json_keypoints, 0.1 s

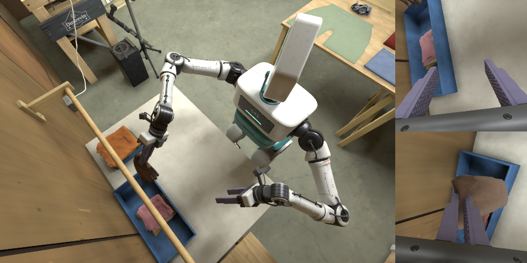R 665 -159 290, 67 9 -73, -73 -9 -68, 9. L 471 175 205, 51 -48 -71, -80 3 -60, 79. Base. Camera 611 214 1152, -24 -35 -91, -78 62 -4
{"right": {"points": [584.0, -170.5, 378.2, 675.5, -158.1, 300.3, 654.3, -160.7, 280.4]}, "left": {"points": [409.1, 232.5, 290.1, 431.3, 176.5, 175.1, 510.1, 173.2, 234.3]}, "base": [0.0, 0.0, 0.000]}

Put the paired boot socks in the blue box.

{"right": {"points": [601.8, -168.3, 371.0, 694.6, -156.9, 294.7, 677.2, -158.9, 277.3]}, "left": {"points": [409.3, 232.5, 290.2, 431.4, 176.5, 175.3, 510.3, 173.1, 234.5]}}
